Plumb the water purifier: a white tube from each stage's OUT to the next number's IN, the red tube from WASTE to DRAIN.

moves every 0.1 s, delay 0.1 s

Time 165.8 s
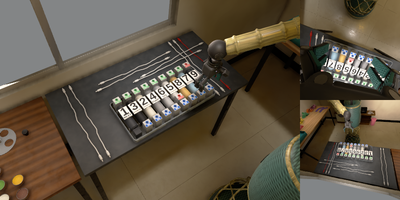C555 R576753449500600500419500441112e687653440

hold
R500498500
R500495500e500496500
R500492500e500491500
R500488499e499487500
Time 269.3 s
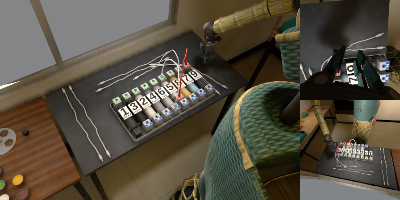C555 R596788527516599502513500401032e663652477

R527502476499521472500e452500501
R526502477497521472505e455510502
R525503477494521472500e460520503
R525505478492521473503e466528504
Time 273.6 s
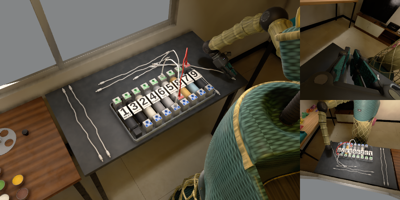C555 R639807514566558452441500419012e642681482

R550484536513490520500e565457492
R550485536512490521500e569463487
R550485537511490521500e573473483
R551486537510490521500e575483479
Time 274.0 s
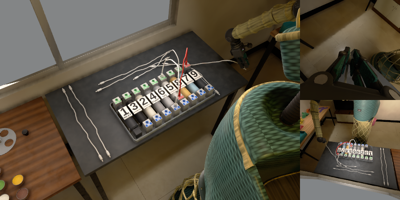C555 R661801529549583474454499411012e669663479

R551486537509489522500e576491475
R551487537509490522500e575502472
R551487538508490522500e571514471
R550488536507490522500e564523471
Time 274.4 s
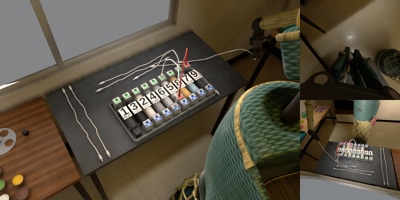C555 R683795545522597492468499405012e701659468

R546490532506491522500e553527473
R535492518505494519500e543525476
R521493501504498516500
R502494479503503512500
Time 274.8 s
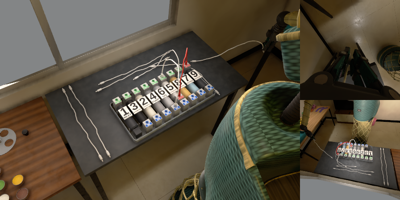C555 R701791555493600501480499402012e724669457

R487496461502506509500
R477497449502508507500
R472498444501509506500e533491466
R471499442501509505500
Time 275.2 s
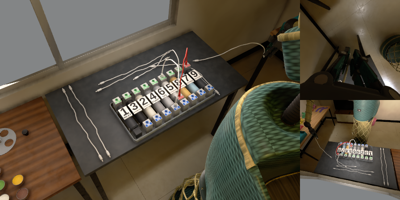C555 R695790538480598507470501405012e739666443

R472500442501509505500
R473500442501509506500
R473501442501510506500e523498469
R471501444501510505500e518499474
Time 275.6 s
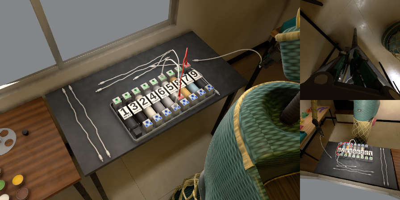C555 R682790514474596513457501410012e751662429

R466500448501509504500e512498482
R459499454501509503500e503496495
R453500461500510502500e494495508
R447500468500510502500e485499520
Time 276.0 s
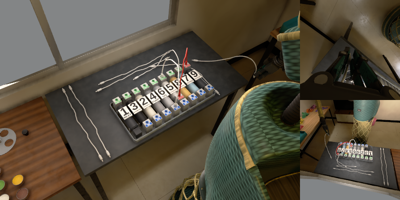C555 R666789492471594520444501417012e756661421

R443499473500510502500e482503526
R441499474500510502500e478508531
R441500475501510501500e474513535
R441499475501510501500
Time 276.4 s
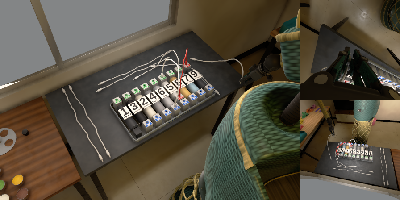C555 R642789481473593524432500426012e748662432

R440498477501510502500
R439499481501509502500
R439499485501508502500
R439499492501508502500
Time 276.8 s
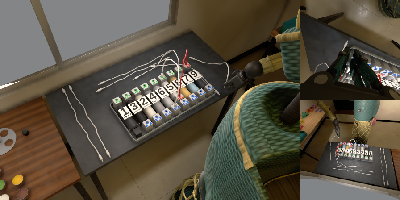C555 R616789472476593530423500437012e732668451

R440499498501507502500
R447502501501505501500
R457505502501504501500
R471508502
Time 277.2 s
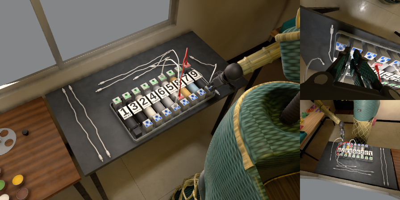C555 R591789472478592533417500444012e707673468

R484509501501501501500e485515507
R494508500e495511503
R499506500e499506501
hold
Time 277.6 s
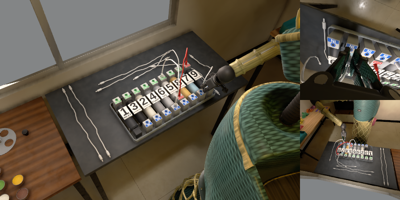C555 R585793472478591534416500446012e698678472

hold
R500499500
hold
hold
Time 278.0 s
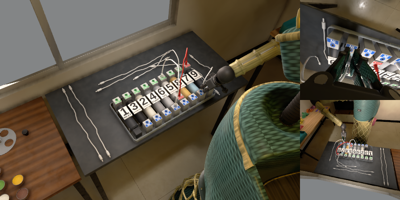C555 R585793472478591534416500446012e698679472

hold
hold
R500501500
R500503499
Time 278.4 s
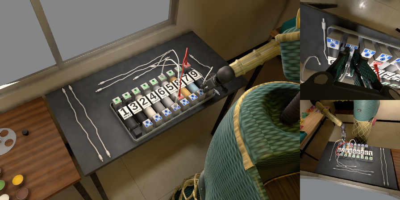C555 R585793472478591534416500446012e698679472

R500505499
R499506500
R499506500
R500505500
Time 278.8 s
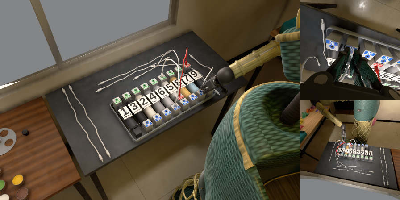C555 R585796472478591534416500446012e698680473

R500505500
R500505499
R500506499
R500506500
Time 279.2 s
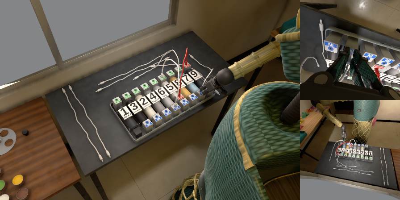C555 R585798472478591534416500446012e697682473

R500507500499500499500
R500508500
R501509499498500498500
R501510499
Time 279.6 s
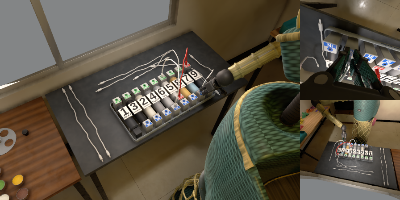C555 R585799472477591535416500446012e697683473

R501509499
R501510499497500498500
R501511499
R501513499
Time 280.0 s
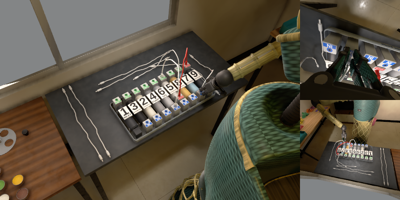C555 R585800472478591535416500445012e697683473

R501514499
R502515499496501498500
R502516499
R501517499496500497500
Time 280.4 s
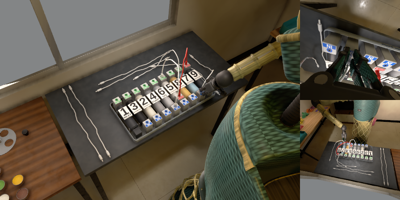C555 R585801472477591535416500446012e697684473

R501516499
R502516499
R502518500
R502519500
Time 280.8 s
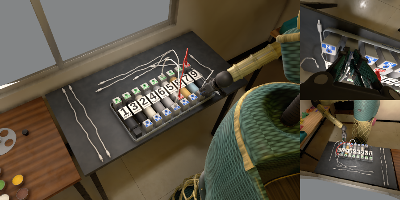C555 R585801472478591536416501446012e696685473

R500501501500500500500
hold
hold
hold
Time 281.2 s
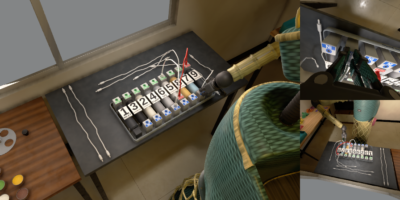C555 R585801472477591536416501445012e696685473

hold
hold
R500499501
R500498501
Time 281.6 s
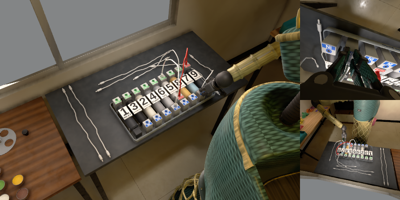C555 R585801472477591536416501445012e696684473

hold
hold
R500500500
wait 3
R500500500500500500514
hold
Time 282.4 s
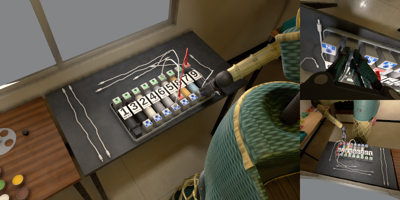C555 R585801472478591535416500445012e696684473

hold
hold
R500498499
R500495499
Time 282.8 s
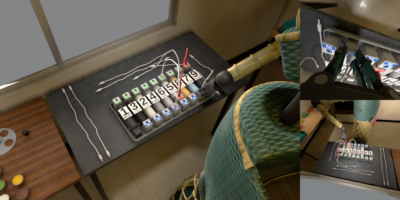C555 R585801472478591535416500445026e696684473

R502490497
R505484492
R510479489499501500503
R515477489498504499500
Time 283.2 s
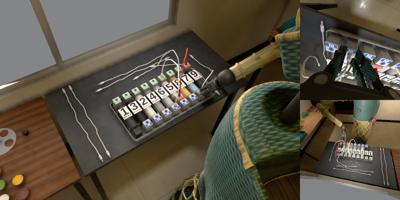C555 R587796470477591535416500446026e698681472

R522480495496509497500
R529485505493515496500
R535491516490520496500
R539497526487525495500e523491487
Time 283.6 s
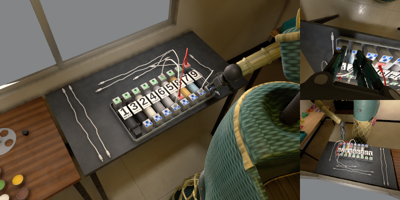C555 R597788469486594531408500460029e706674468

R540500533486529496500e522495487
R538501536485530497500e520498488
R536501537484529499503e520501488
R533501536484529501500e518504489
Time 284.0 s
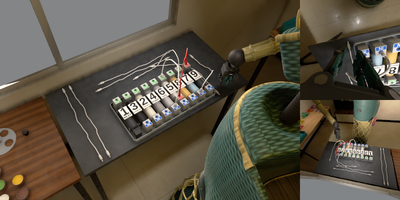C555 R614788483500599512400500502030e716671462

R530502536485530502500e515508491
R526502537486530504500e515511491
R522502537487529506500e512513493
R517502537487529507500e509514495
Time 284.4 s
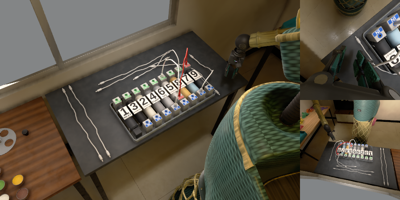C555 R627789499495599490411500545032e724674458

R513502537488529509504e507516496
R508503536490529511500e508517495
R503502536491529512500e505517497
R498502535492529512500e504518498
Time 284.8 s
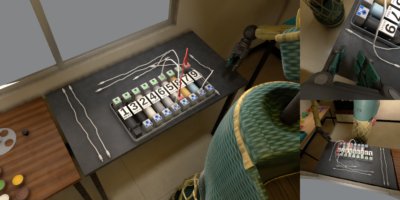C555 R632790515474594479439500579036e727681456

R493503534494529513505e504520497
R488503533495529514500e504518496
R483503533497530515500e503519497
R477504532499530516503e503520497
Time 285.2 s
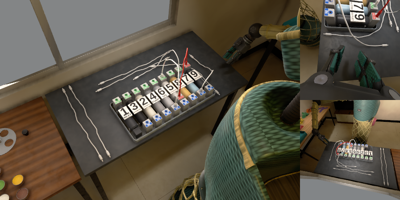C555 R629791531448584487478501598041e728689455

R472504530501529516506e502521497
R468501530503529516500e498517500
R463503529504530515504e493516503
R459505527505530515500e486512509
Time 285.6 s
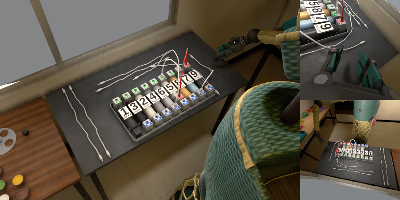C555 R617792545430570516522501597050e728697455

R455503527507529514504e475502517
R453504524509528513500e462490526
R453503521510526512503e452488530
R458507518509524510500e449496528
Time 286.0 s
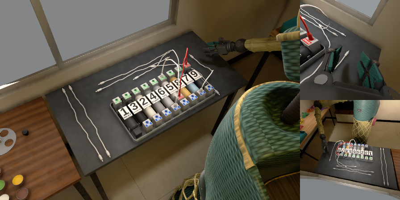C555 R599795557432552552561500579058e717698462

R463510516508521507500e451507523
R473515510507515505500e462515515
R483516505505509503500e473517509
R491513500503504501500e487514503
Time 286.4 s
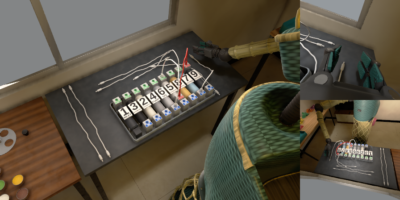C555 R587800565445540573580500560059e698701471

R495508498
hold
R498501498500500500500
hold
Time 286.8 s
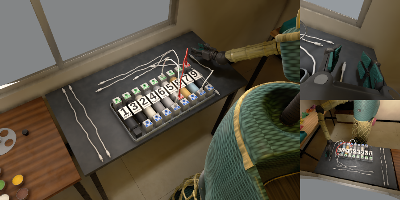C555 R585803565446538575581500558059e695705472

hold
hold
R498506501500500500491
R496515502500500500473
R495524502
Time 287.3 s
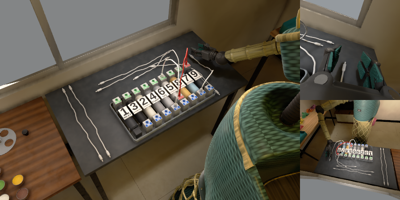C555 R585804565446539575581500558058e694706472

R494529503500501500486
R496527503
R497522501
R499514500
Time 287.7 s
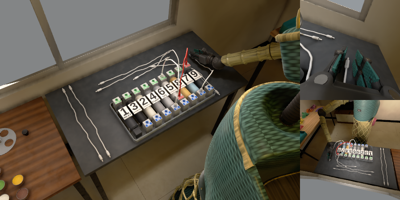C555 R583816566447539575582500558027e689716472

R500508499
R500504500
hold
hold
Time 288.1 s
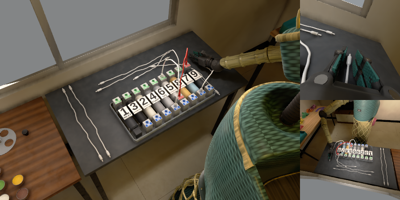C555 R582820566447539575582500558027e688720472

hold
hold
R500501501
R500502502501499500500
R500503501
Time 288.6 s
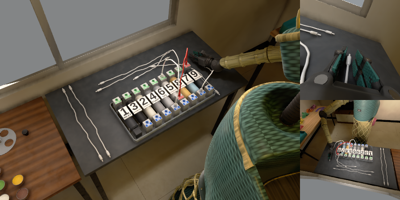C555 R583820567447538575582500558027e688720472

R500503500
R499503500
hold
hold
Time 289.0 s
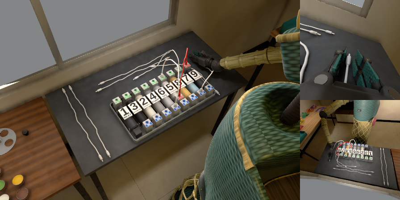C555 R583821567446538575581500558027e688721471

R499503500500500500473
hold
hold
hold
